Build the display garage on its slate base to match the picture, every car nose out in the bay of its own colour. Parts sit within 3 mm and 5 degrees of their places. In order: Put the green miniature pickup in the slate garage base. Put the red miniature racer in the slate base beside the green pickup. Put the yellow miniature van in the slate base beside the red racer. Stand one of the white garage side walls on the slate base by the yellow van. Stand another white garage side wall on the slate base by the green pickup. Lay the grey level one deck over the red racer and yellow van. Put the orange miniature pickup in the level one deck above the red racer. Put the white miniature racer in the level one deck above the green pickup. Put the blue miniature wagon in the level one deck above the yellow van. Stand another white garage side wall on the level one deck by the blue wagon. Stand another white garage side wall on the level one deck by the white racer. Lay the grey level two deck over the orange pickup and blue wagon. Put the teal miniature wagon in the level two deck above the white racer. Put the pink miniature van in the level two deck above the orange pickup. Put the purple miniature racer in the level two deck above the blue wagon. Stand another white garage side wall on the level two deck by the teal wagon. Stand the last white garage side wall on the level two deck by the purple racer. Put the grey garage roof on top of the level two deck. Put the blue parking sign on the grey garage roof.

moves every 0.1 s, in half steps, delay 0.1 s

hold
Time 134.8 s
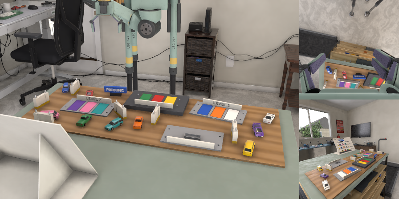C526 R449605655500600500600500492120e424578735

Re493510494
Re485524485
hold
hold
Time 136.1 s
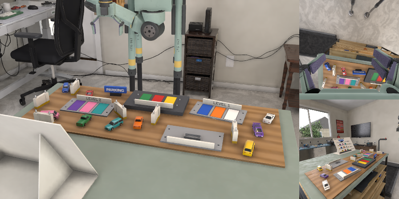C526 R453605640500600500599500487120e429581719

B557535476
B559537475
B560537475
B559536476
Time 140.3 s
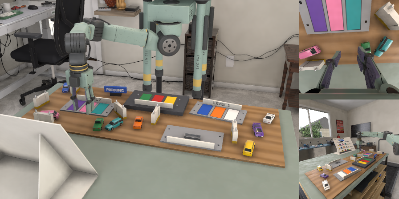C526 R439642523500600500594500466047e439592613

R504500498500520500500
R505500498500538500500
R509500496500554500500
R513500494500572500500
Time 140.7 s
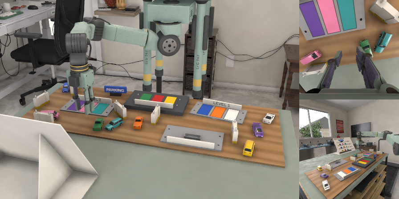C526 R440642523500600500583500444040e439591613

R515500494500584500500
R515500494500590500500
R515500494500594500500
R516500493500592500500
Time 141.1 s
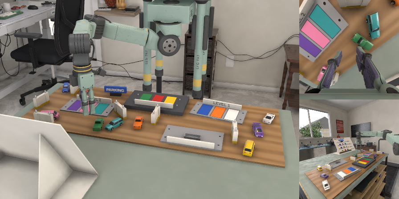C526 R443642522499600500542500409040e440588612

R516500491499592498500
R516500491500594500500
R515500494500592500500
R515500494500590500500e504494494
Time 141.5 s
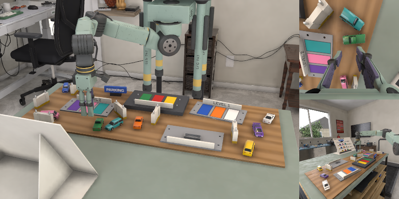C526 R446642520500600500470500405040e442584610

R515500494498592501500e501502493
R516500491498594501500
R516500491500594500500
R515500494499594498500e500506491
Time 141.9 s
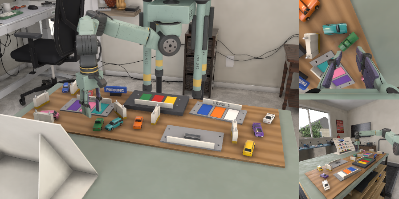C526 R449642518500600500418500443040e443582608

R515500494500590500500e499510494
R511500495500580500500
R511500495500566500500
R507500497500546500500
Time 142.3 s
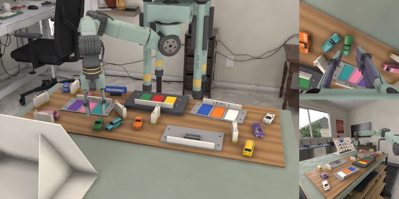C526 R452642517500600500400500492040e443583607

R505500498500528500500
R503500497500514500500
R502500499
hold
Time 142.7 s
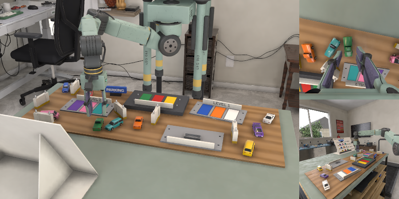C526 R453642517500600501401500511040e444582606

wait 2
R500508500500498500497
R502518499500496500500
R503528497500494500500
R503534497500492500500
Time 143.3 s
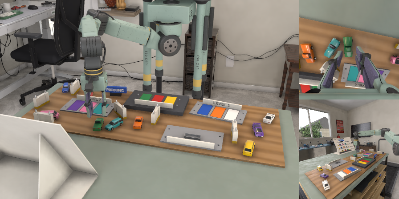C526 R453644517500600500400500509037e444583606

R504534498
R503532501
R500526500
R498520501
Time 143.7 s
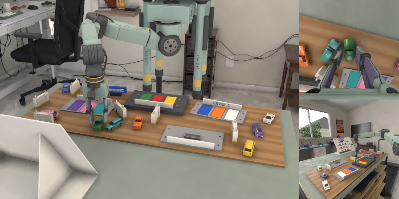C526 R454651516500600501400500506037e443586606

hold
R500504500500500500486
hold
R500502500
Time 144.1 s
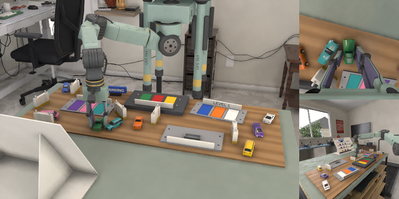C526 R453653516500600501400500506037e443587606

hold
hold
hold
R501482502500500500492
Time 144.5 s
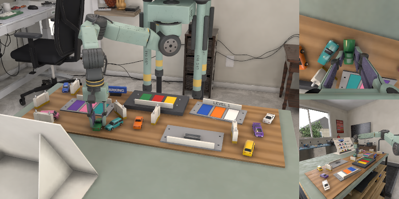C526 R453653516500600500400500506028e443587606

R503462503
R513442514e502478514
R526436528500504500500e495488524
R543440549500508500500e494484540
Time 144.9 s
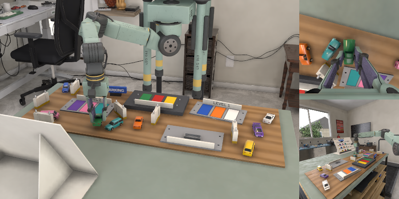C526 R455645518500600500400500506028e443584609

R560450566500510500500e494482551
R572464580502510499500e487498556
R580478587501512497500e487502556
R585494594501514497500e492494560
